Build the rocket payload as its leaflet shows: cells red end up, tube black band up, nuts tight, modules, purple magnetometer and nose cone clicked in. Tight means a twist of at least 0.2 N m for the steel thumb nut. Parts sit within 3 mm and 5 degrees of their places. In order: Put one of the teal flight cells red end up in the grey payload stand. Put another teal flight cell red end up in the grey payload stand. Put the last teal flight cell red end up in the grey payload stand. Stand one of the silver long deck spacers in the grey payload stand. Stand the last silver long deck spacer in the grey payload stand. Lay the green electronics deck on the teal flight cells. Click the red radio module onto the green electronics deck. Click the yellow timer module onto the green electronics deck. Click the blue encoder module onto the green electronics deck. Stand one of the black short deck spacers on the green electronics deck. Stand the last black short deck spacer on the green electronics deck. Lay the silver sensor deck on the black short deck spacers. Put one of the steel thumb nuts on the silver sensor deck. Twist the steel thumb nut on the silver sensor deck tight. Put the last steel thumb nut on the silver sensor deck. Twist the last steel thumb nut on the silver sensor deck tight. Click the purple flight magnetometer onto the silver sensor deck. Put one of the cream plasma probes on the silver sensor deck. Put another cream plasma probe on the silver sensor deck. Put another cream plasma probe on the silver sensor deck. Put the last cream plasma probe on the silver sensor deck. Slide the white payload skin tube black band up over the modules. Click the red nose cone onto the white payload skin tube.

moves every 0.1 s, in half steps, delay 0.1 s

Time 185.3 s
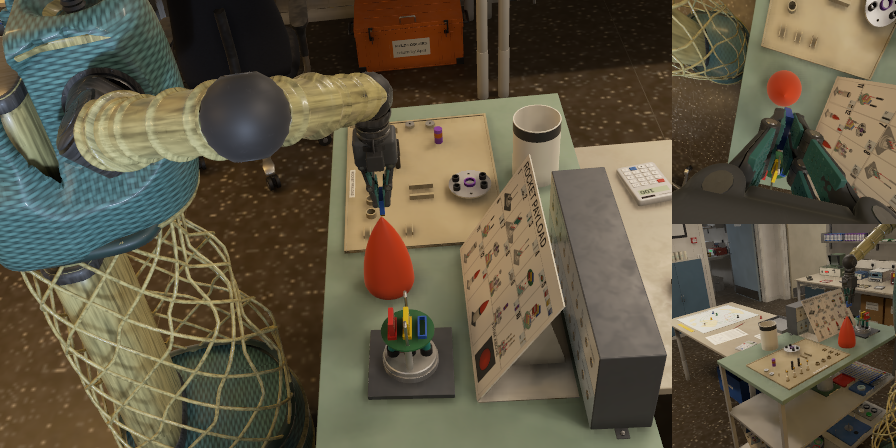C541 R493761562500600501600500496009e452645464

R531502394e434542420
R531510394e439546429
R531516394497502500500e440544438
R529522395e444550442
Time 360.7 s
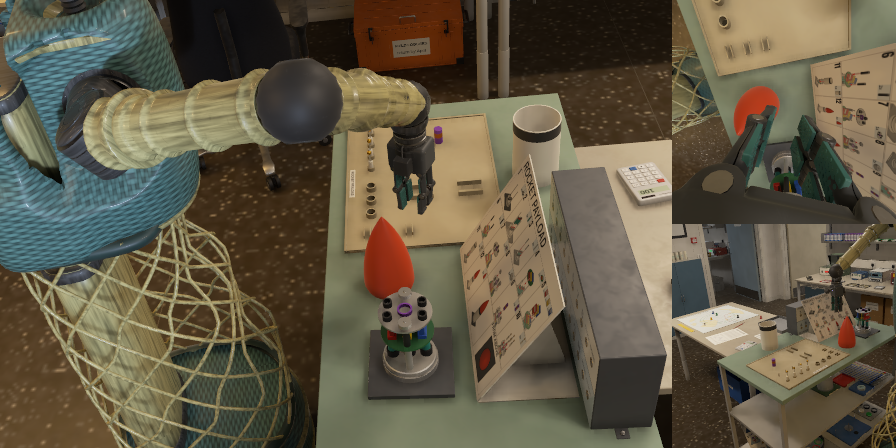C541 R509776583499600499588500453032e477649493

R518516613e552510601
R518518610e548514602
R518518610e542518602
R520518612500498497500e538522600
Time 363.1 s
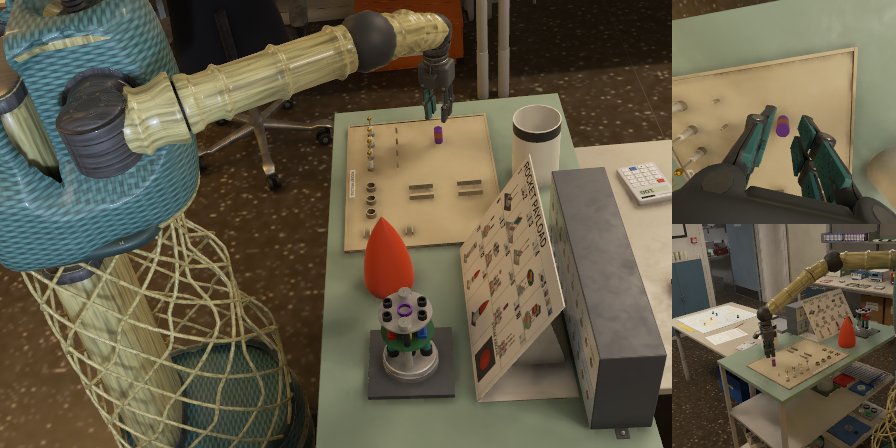C541 R527811703499600499590500456032e491699603

hold
hold
hold
hold
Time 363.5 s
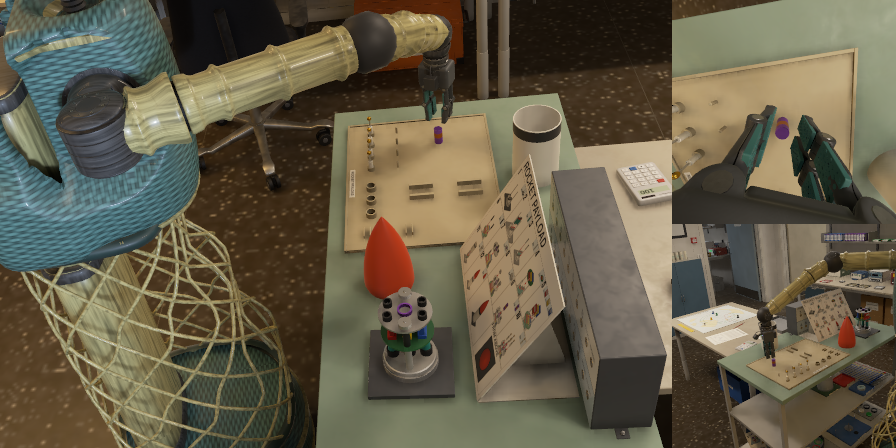C541 R528812703500600500590500456032e491699603

hold
hold
R500500497
hold
hold
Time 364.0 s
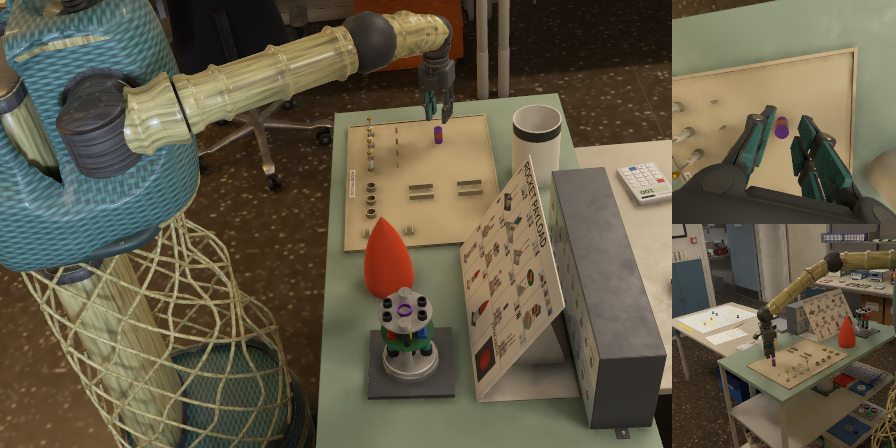C541 R528812703500600500590500456032e491699603

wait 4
R497504492500500500504
R492510483
R491522479
R491532482
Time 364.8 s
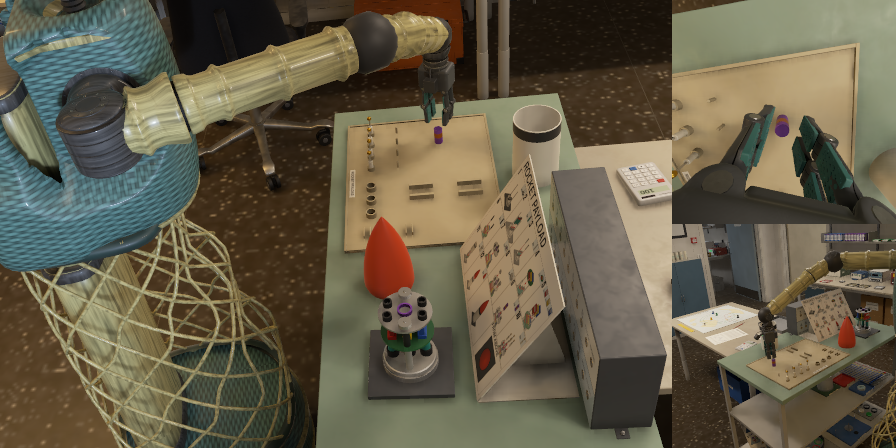C541 R527813701500600500590500456036e492698601

R493540488
R496540495
R498532501e497526500
R500520500
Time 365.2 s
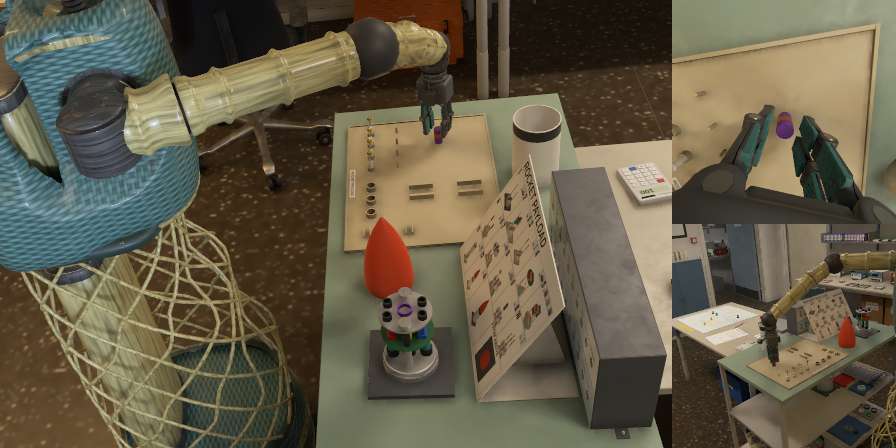C541 R526822699500600500590500456036e492703601

R502510499
R500504500
R498504501
hold
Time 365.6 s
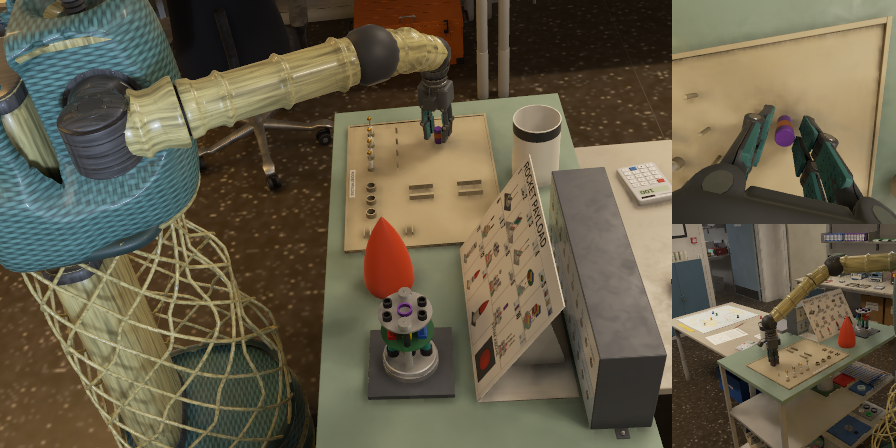C541 R526824699500600500590500456036e492705601

hold
hold
hold
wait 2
R500500500500500500465
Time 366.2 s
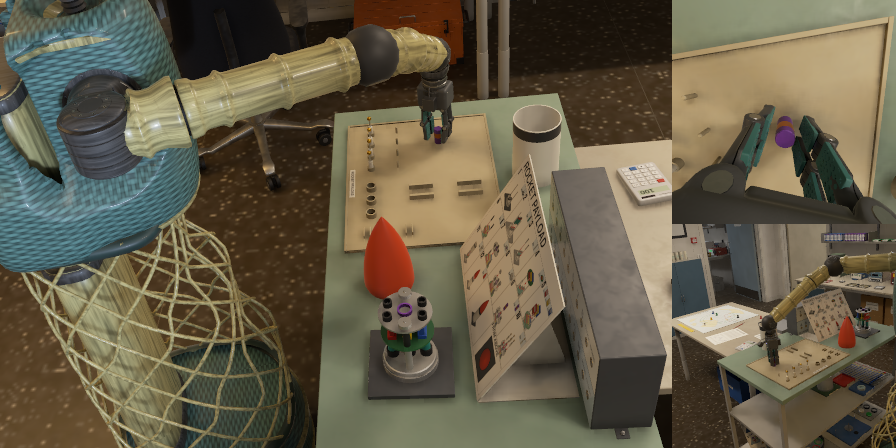C541 R526824699500600500590500456036e491705601

hold
hold
hold
hold
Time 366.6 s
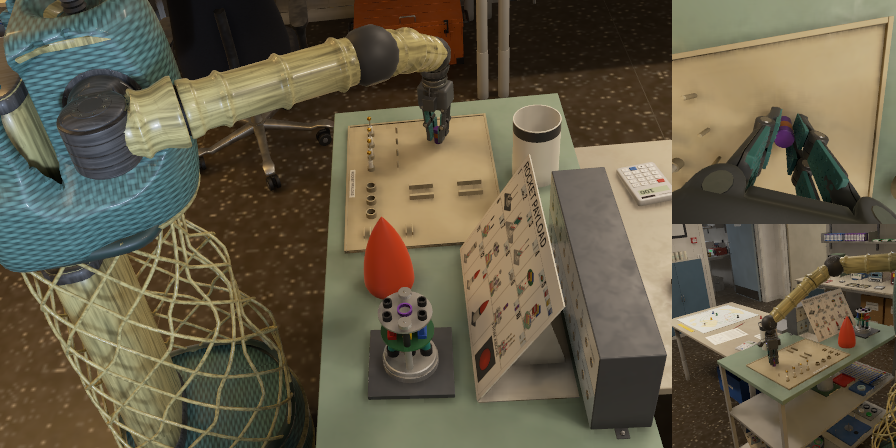C541 R526824699500600500590500456018e491705601

hold
R499484498
R499468496
R496448475500498500500
R492434451500496500500e521434443
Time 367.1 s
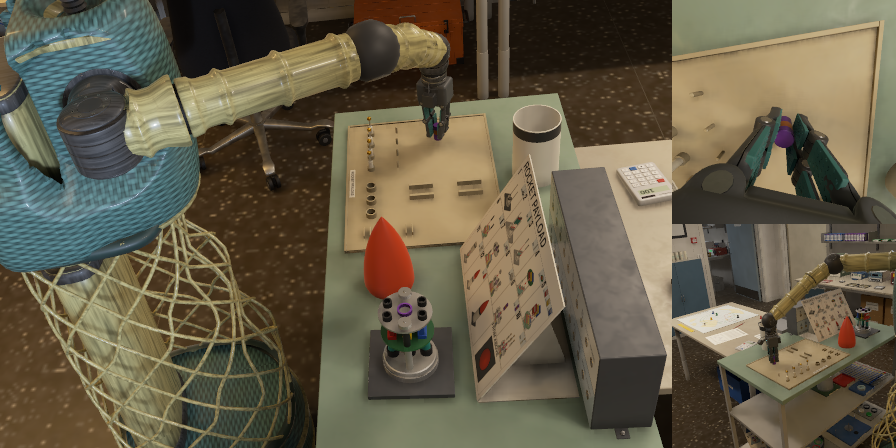C541 R525818697500600500590500456018e493699599

R490432423500496500500e525426419
R488440407500496503500e523430410
R486448402500494503500e518432407
R486452402500494503500e514440405
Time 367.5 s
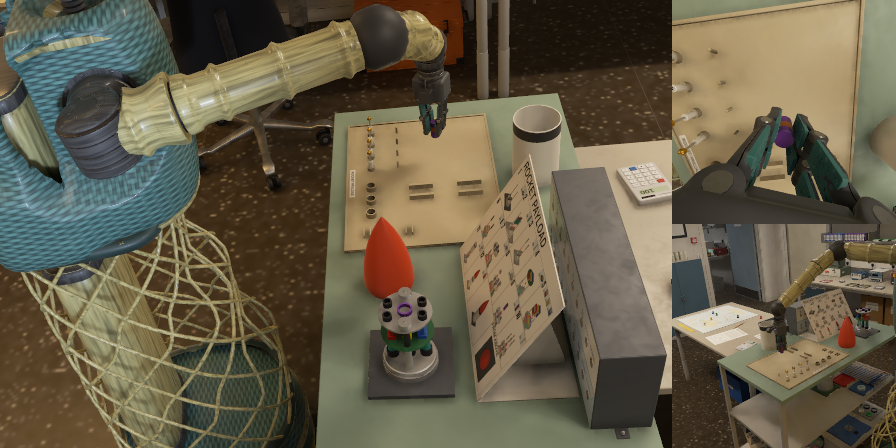C541 R523805679501600500591499460018e497682580

R483456398498494501500e510446406
R484458396498492501500
R485460394498492501500
R485460394500494503500e496454401
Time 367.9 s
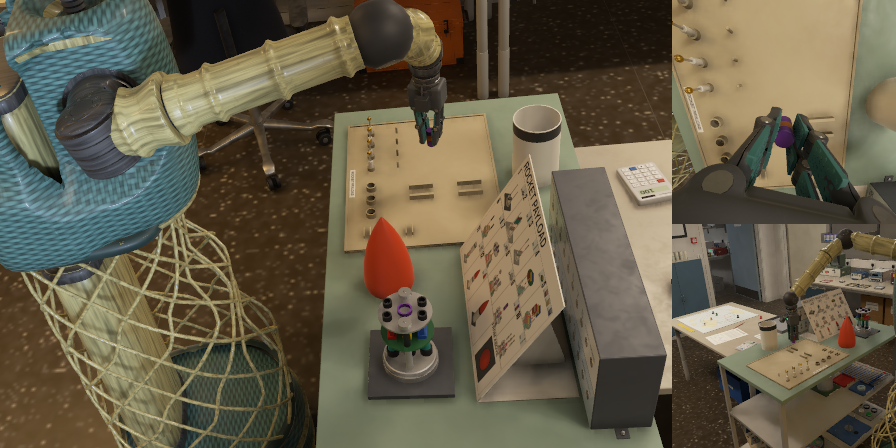C541 R520796657501600501594499465018e498670560

R482462394498494504500e492458399
R484466393497492502500e487462400
R484468393498492501500e483464401
R484468393498494501500e479466399
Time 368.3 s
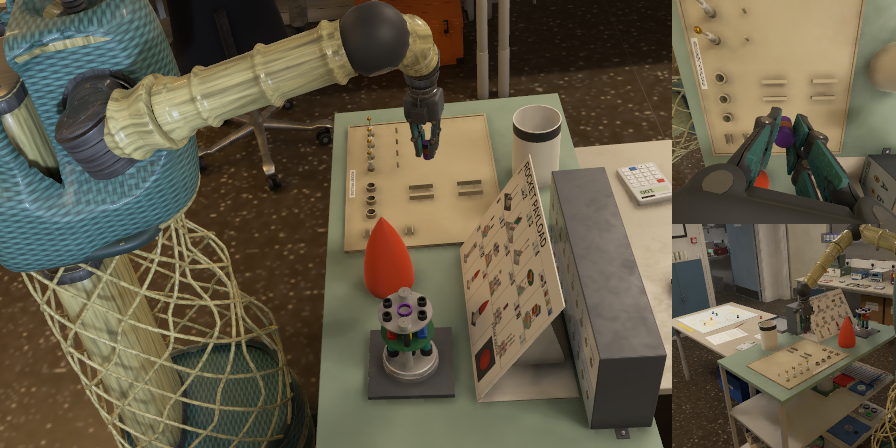C541 R516789634501600500595500469018e495661538

R482468394498492501500e475468397
R484470393498492501500e471474398
R484472393498492501500e465476398
R484474393498492501500e461480399
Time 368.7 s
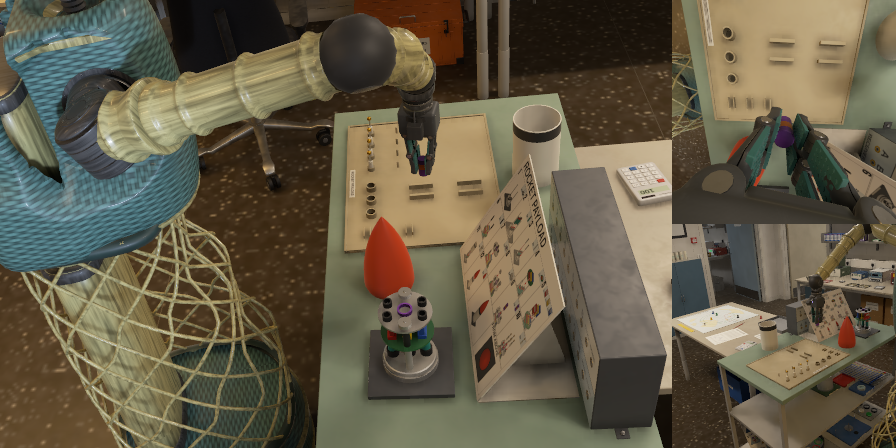C541 R513782611501600500597500475018e489655516

R483474391498492501500e455482395
R483474391498494501500e451486396
R483476391498494501500e446490397
R484478393498492501500e442494398
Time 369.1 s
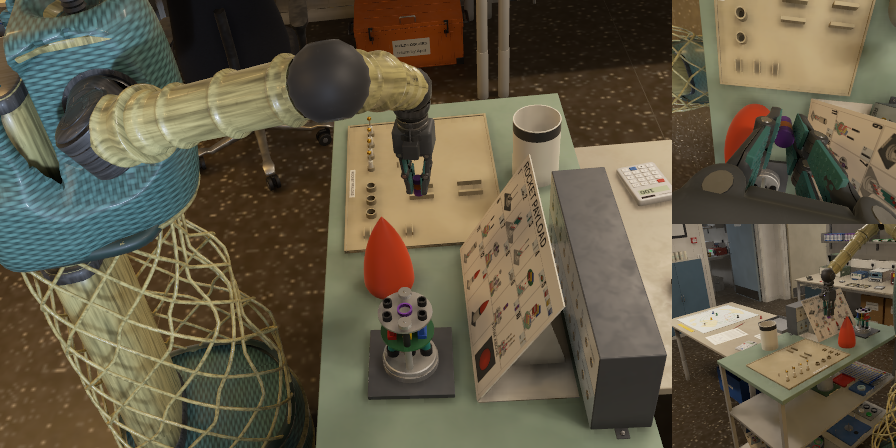C541 R509777588500600500598500480018e478652493

R484478393498492501500e436500397
R483480391498494501500e431504399
R483482391498494501500e425510399
R484484390498492501500e422516401
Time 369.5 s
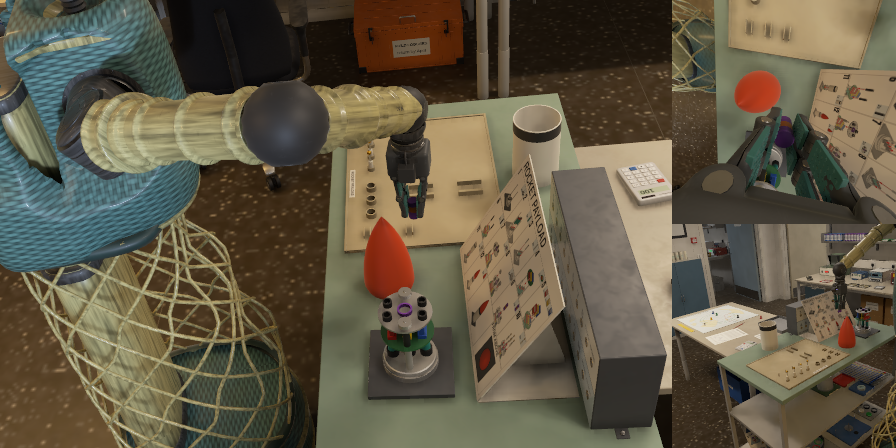C541 R506772565500600501599500485018e463653470

R484486390498492501500e417520405
R484488390498494501500e412528409
R483492391498494501500e409538411
R483496391497494500500e407548415
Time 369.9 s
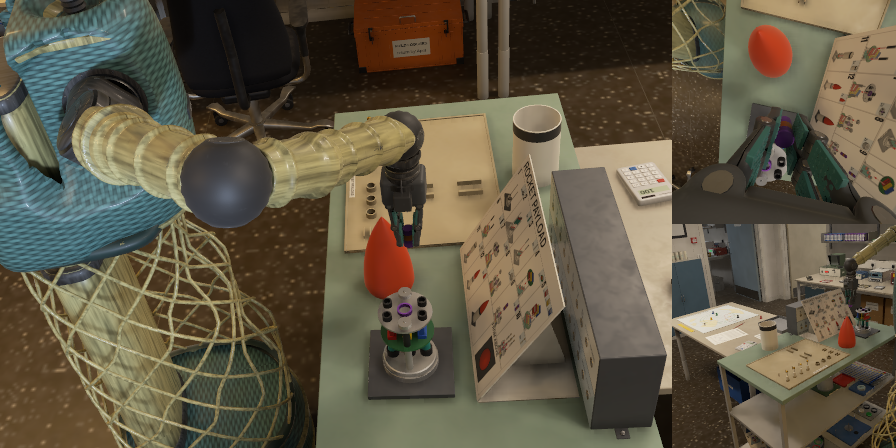C541 R502770541500600501600500491018e443659450

R484504390497494500500e407560421
R484514396498494501500
R487530416498496501500
R491540441497496500500
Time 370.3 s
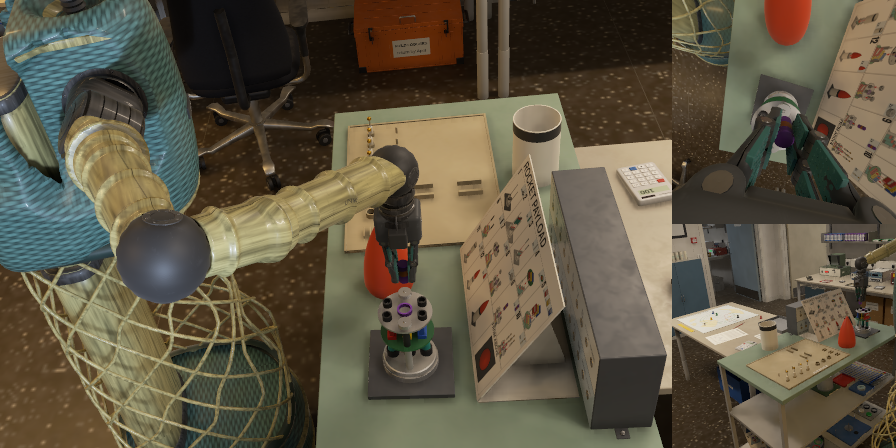C541 R499774518500600501600500495018e425673435

R496538470
R499528493
R500516503
R498508501
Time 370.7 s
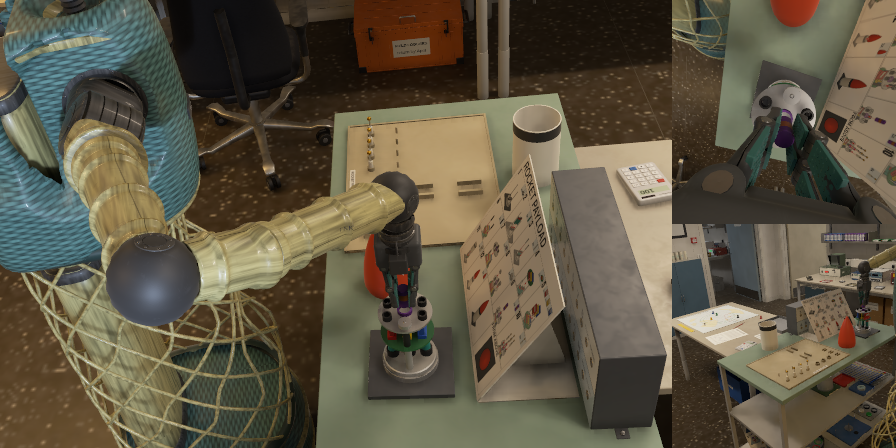C541 R499780516500600500600500496018e424675434

R498504501
hold
hold
hold
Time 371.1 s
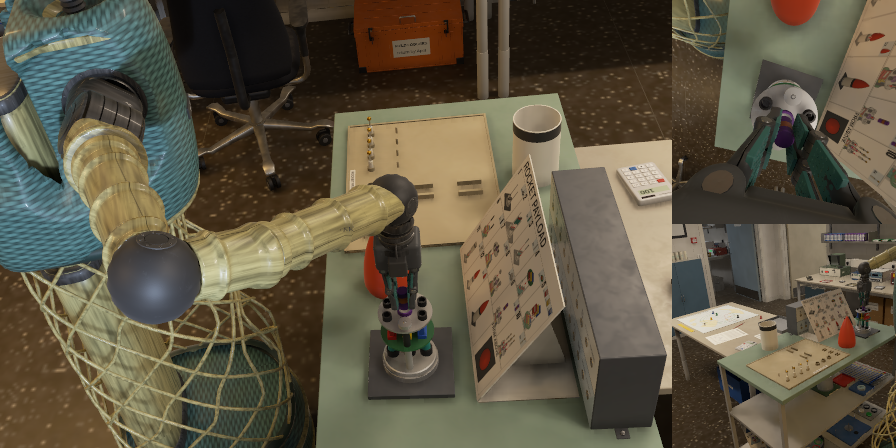C541 R498780516500600500600500496018e424675434

hold
hold
hold
R500498503
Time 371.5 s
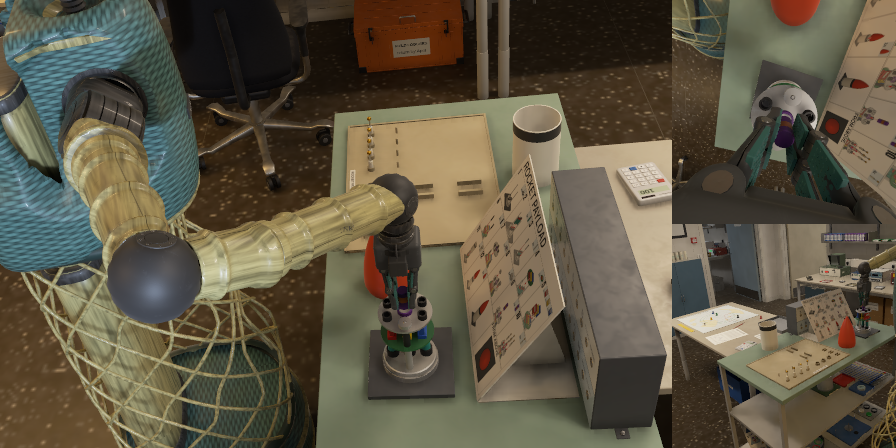C541 R498780516500600500600500496018e424675434

hold
hold
R498498501
hold
hold
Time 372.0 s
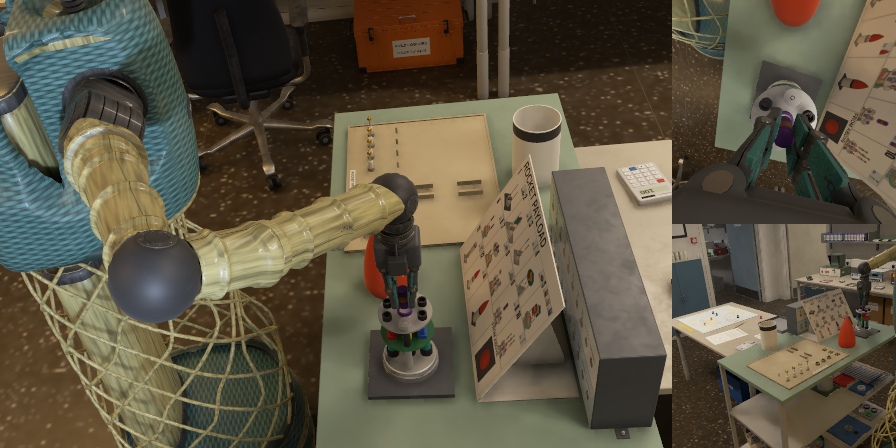C541 R498780516500600500600500496018e424675434

hold
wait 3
R500502500
R500506500
R501508502
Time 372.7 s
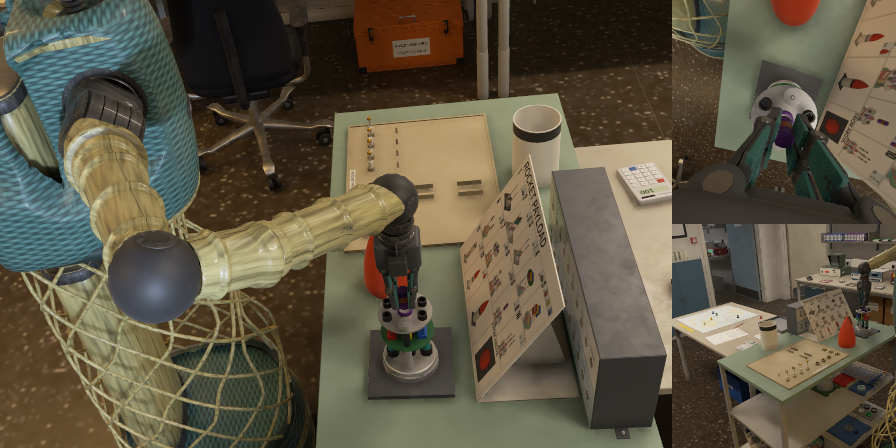C541 R498781516500600500600500496018e424675434

R500508503
R498508501
R498510501
R498510501
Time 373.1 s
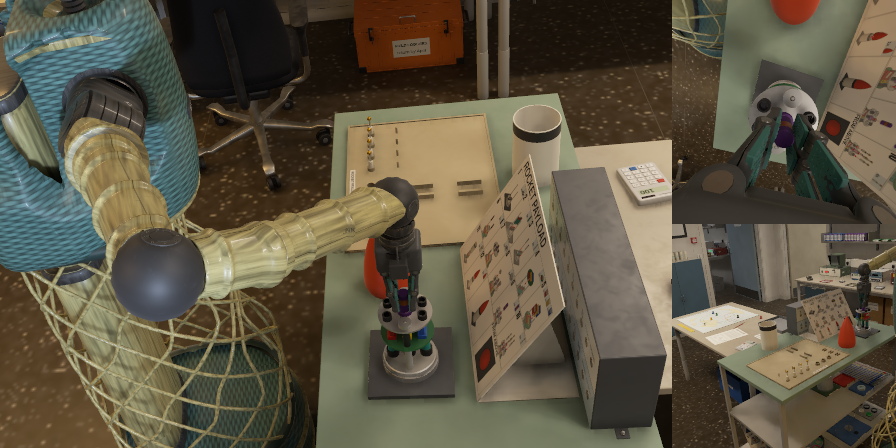C541 R498782516500600500600500496018e425675434

R498512501e504506502
R500510500e504506502
R500510500e504504502
R498512501e505504503
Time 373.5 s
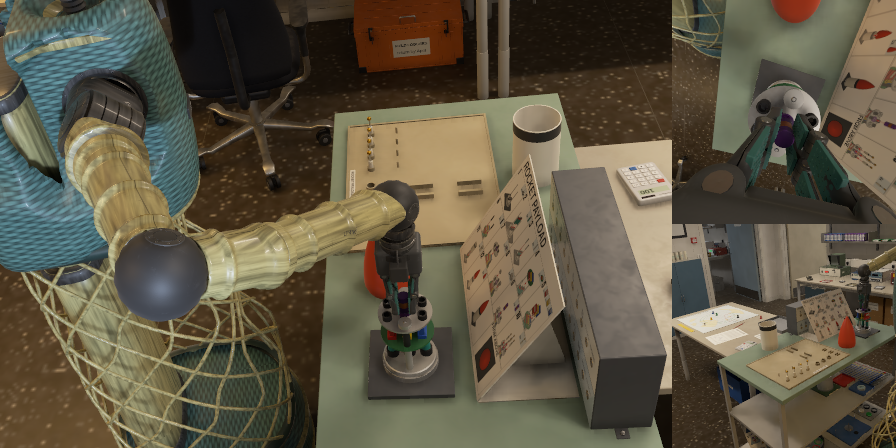C541 R498784516500600500600500496018e426675435

R500516500e504506502
Re504506502
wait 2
R500508500500500500510
R498500501
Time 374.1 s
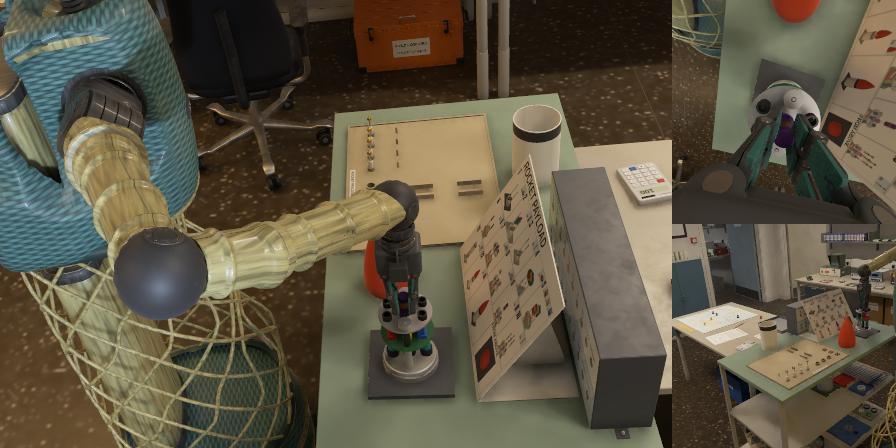C541 R498784516500600499600500496018e426675435

hold
hold
R500496503
hold
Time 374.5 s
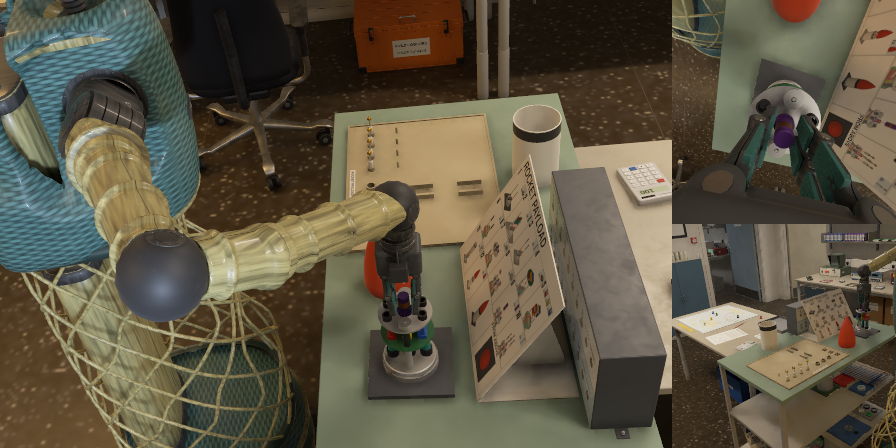C541 R498784516500600500600500496028e426675435

hold
hold
hold
hold
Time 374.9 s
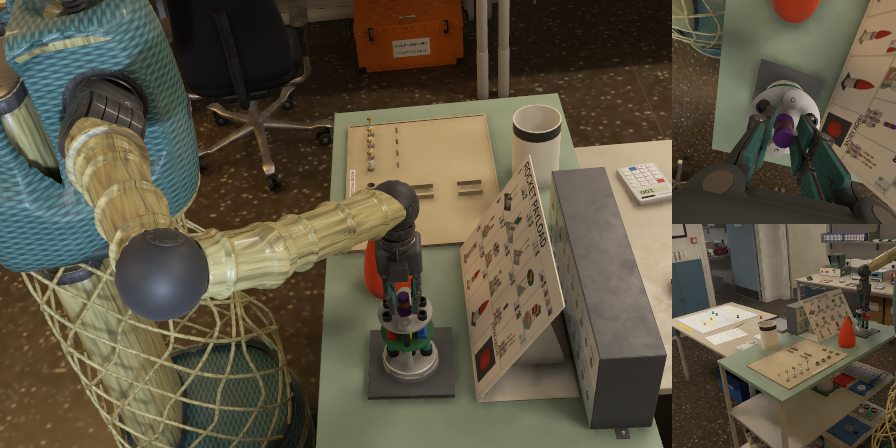C541 R498784516500600500600500496028e426675435

R498484501
R500466500
R500446500e476500489
R499434506e481500492
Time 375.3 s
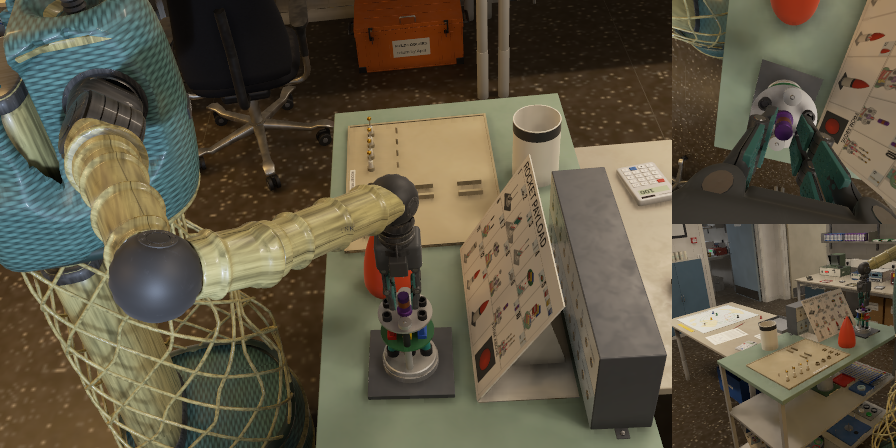C541 R498777516500600500600500496028e422675433

R498442520
R495458539
R493478569
R490488597
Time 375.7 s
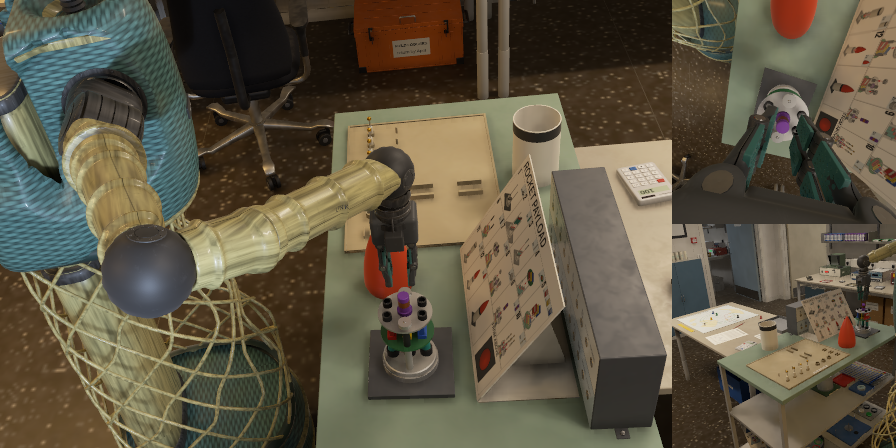C541 R498768524500600500600500496028e426669436

R488496611e587436569
R487502612501498502500e588446576
R486508611e588456579
R488510611502498499500e588462586
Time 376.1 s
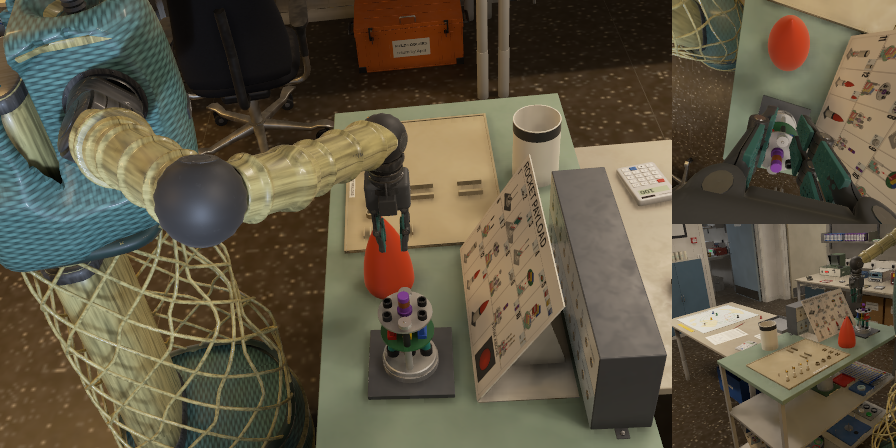C541 R495768547500600499600500497028e446656453

R488512614502498499500e588468591
R488514614e584474597
R487516612503498500500e578482599
R487516610e574488603
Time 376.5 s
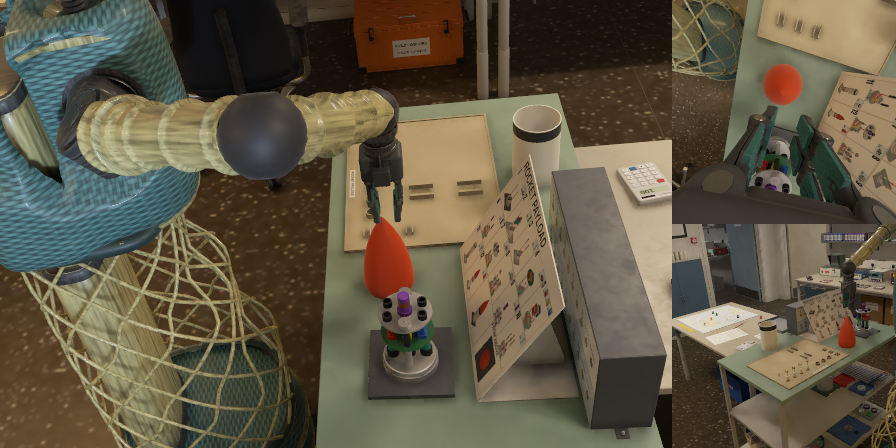C541 R493771572500600499600500498028e464649474

R487518610503498500500e570492605
R488520611e567498607
R490522613502498499500e561504610
R488522611e556508609
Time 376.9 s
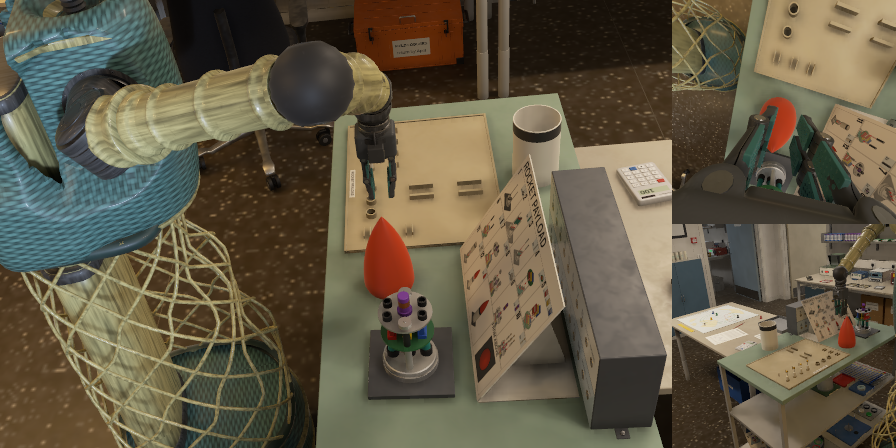C541 R490776595500600499600500499028e479648498

R488522611502498499500e551512610
R488522611e546516609
R488526611503498500500e540520611
R490528610e533522609
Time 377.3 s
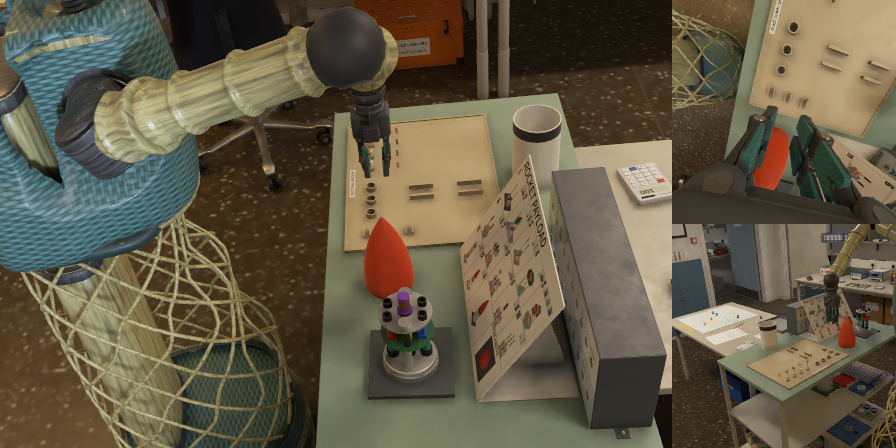C541 R487781619500600499600500501028e489651523

R490528610502498499500e528526610
R489528608e524530608
R490530607502498499500e519532605
R489532608e515536606
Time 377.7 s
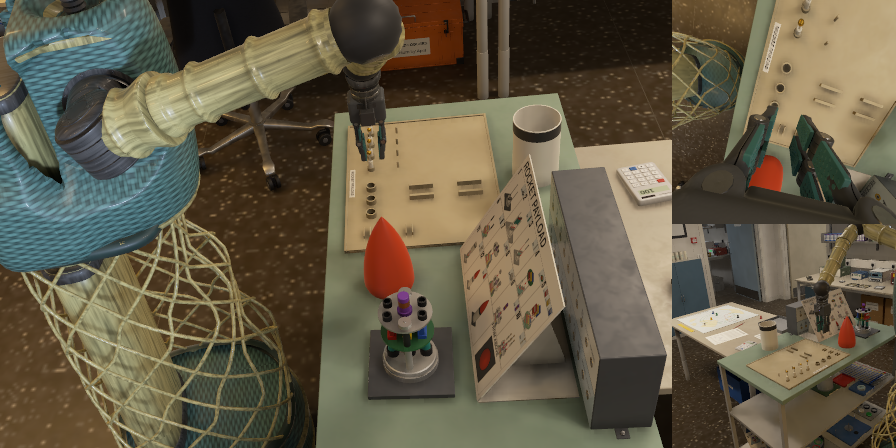C541 R485787642500600499600500502028e495657547

R490534607e509536605
R490536607502498499500e507544602
R489542606e503548600
R490546600e499552595
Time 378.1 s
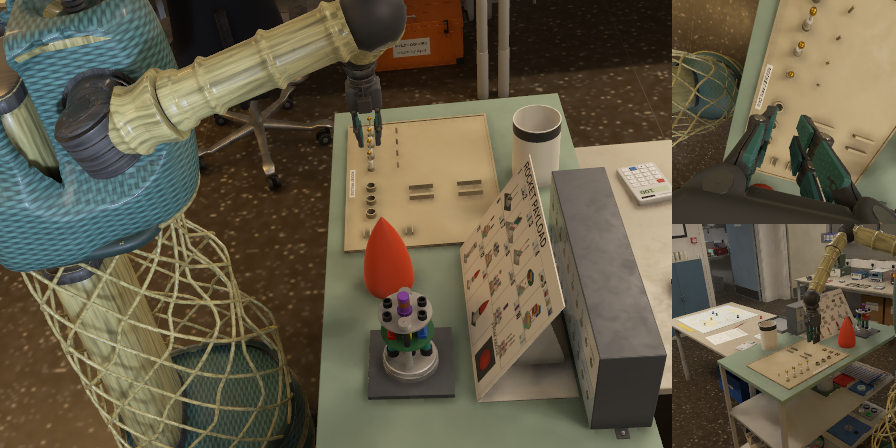C541 R482795665500600499600500503028e496666569

R493546587502498499500
R495546571
R496538547
R499528524
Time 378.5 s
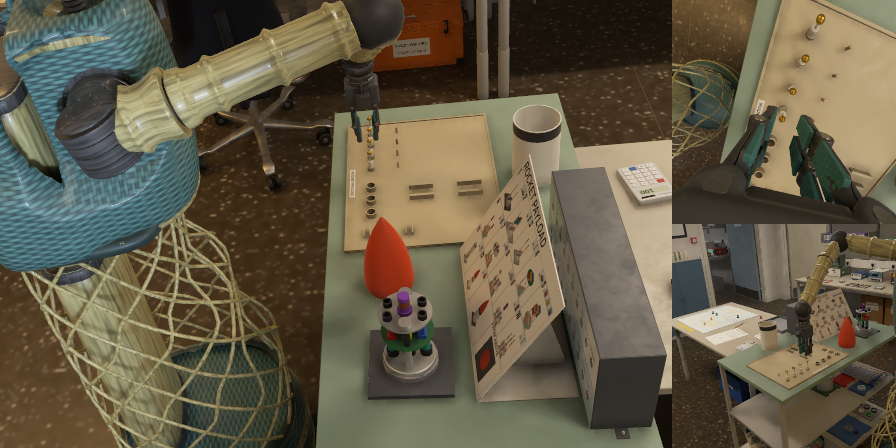C541 R480805680500600499600501504028e495675585

R502516509
R501510502
hold
hold
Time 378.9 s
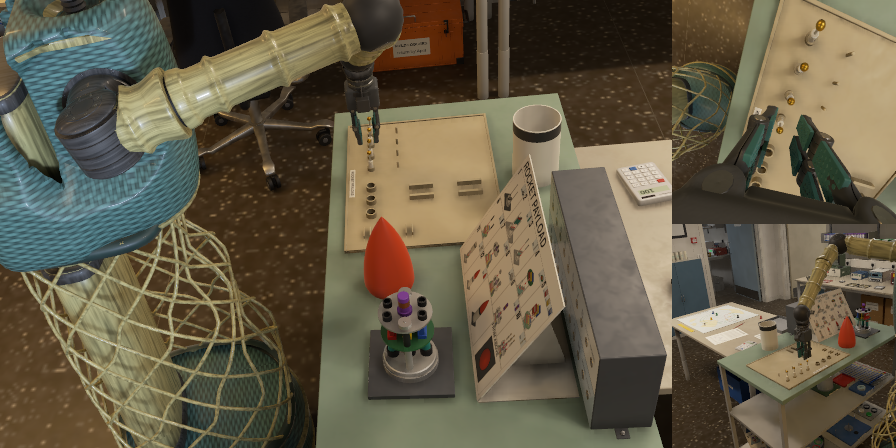C541 R481807681500600500600500504028e495677586

R500500500
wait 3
R500500500
hold
hold
Re504508492
hold
hold
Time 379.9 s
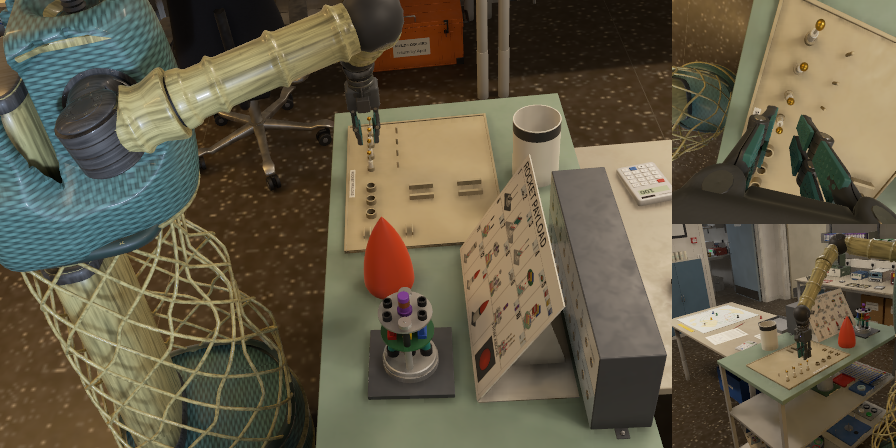C541 R481807681500600500600500504028e495678585

R502500499
hold
R500500500
hold
R498510497
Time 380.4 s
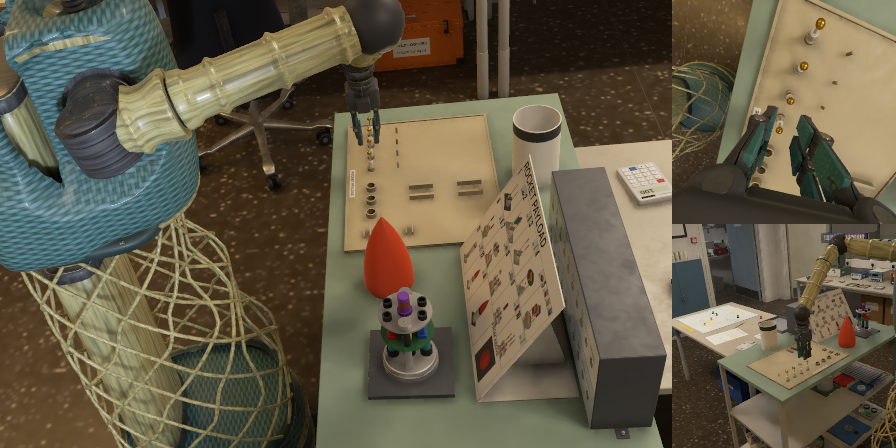C541 R481807681500600500600500504028e495678585

R497522492
R497544492
R499558496
R497558500e501542514
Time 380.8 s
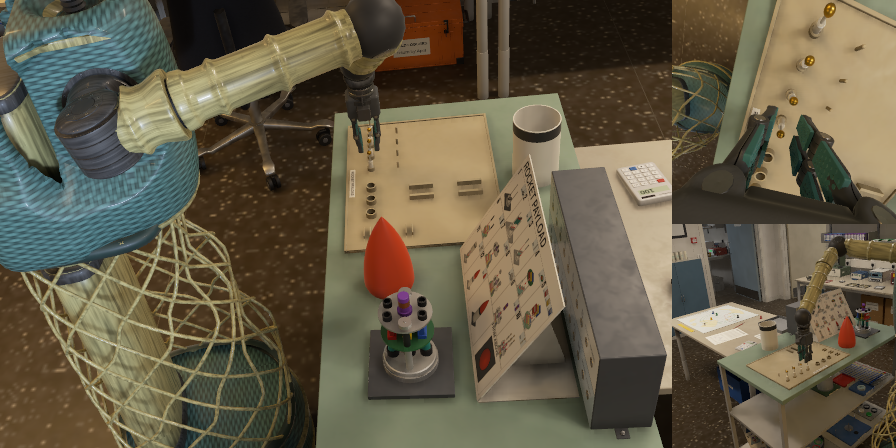C541 R480816680500600500600500504028e495683587

R500548500e502536506
R500534500
R500520500
R497510500
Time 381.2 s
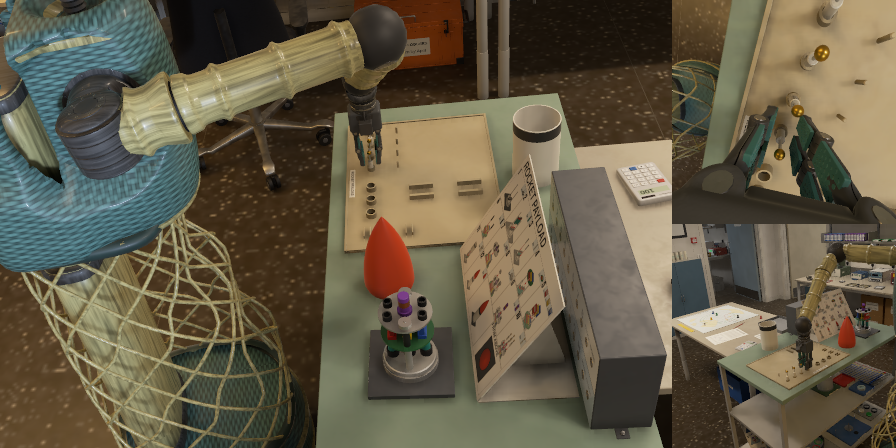C541 R480824680500600500600500504028e496689589

R499506498
R500502500
hold
hold
hold
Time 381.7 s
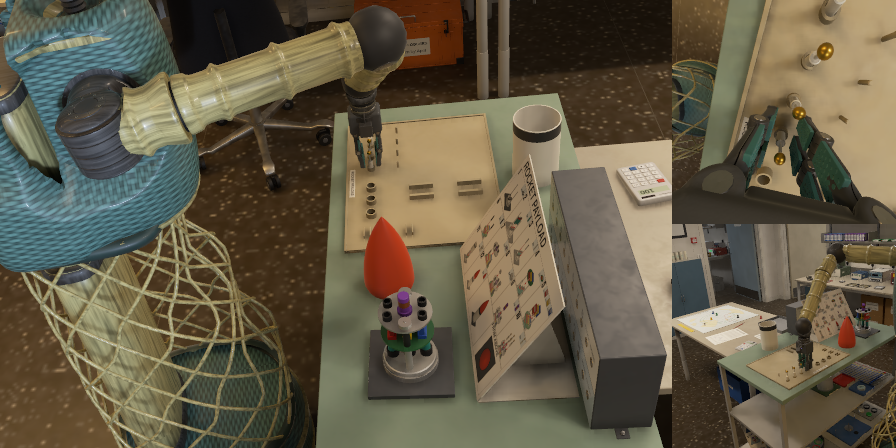C541 R480824680500600500600500504028e496689589

hold
hold
hold
R500500500500500500472
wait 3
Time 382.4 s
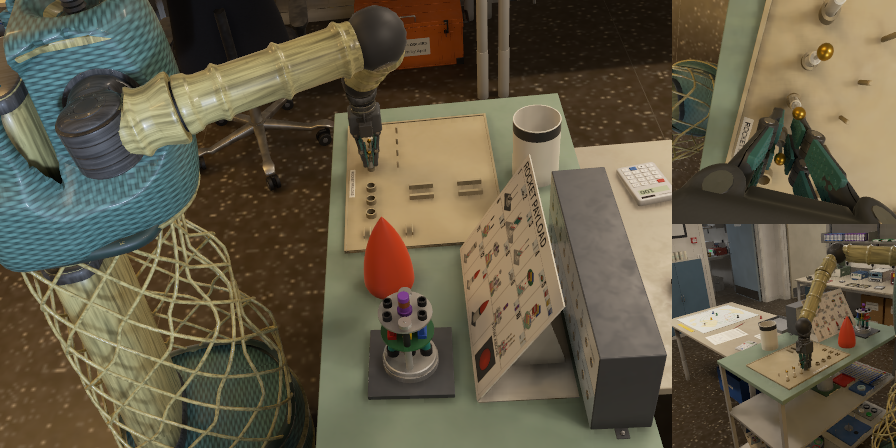C541 R480824680500600500600500504011e496689589

hold
hold
R500486500
R500468500
R500438500e503462478
